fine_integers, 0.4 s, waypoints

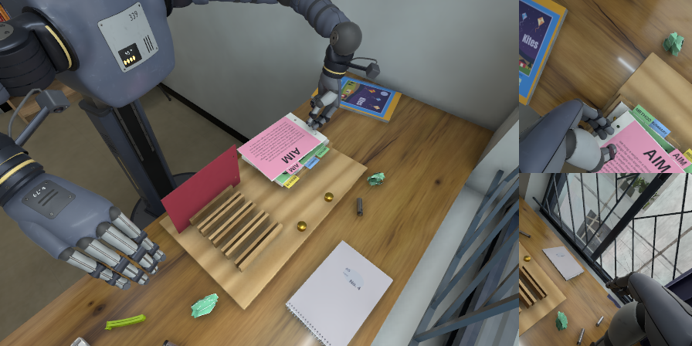R 460 -370 265, 18 1 -98, 98 8 18, 96, tips 15 -12 123, 21 106 124, 4 106 125, -13 107 122, -28 104 102. L 529 176 96, -32 -70 -63, -25 -58 77, 13, tips 15 -33 124, 24 -61 126, 7 -61 126, -10 -41 65, -21 -40 59. Camera 714 -415 630, -33 53 -78, 87 50 -3
45973,-37022,26475,20385,22215,1965,9600,1495,-1203,12307,2111,10564,12424,396,10632,12533,-1253,10668,12163,-2815,10435,10223,52930,17556,9629,22194,-4649,-2359,1297,1522,-3317,12391,2360,-6114,12591,668,-6114,12560,-978,-4069,6550,-2120,-3955,5913

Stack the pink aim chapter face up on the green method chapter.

45963,-37025,26474,20382,22213,1960,9600,1492,-1200,12307,2112,10562,12425,393,10631,12533,-1256,10666,12164,-2816,10434,10224,53385,19145,9272,22591,-5990,-2783,1788,1522,-3017,12491,2360,-6314,12591,668,-6314,12560,-981,-4052,6518,-2096,-3957,5903
